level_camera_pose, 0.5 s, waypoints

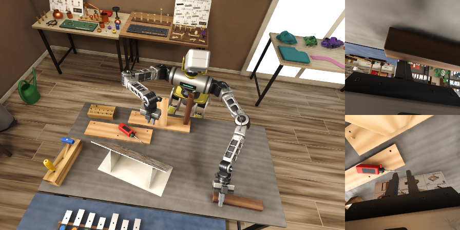R -58 951 700, 0 100 0, 94 0 -34, 21. L 353 1123 285, -9 64 -76, 99 0 -12, 0. Base. Camera 1921, 6 78 62, 100 -8 0
R485738425500600500594500466021 L588781321491564424599500488000 B500500500

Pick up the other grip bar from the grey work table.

L591781334491564424599500488000
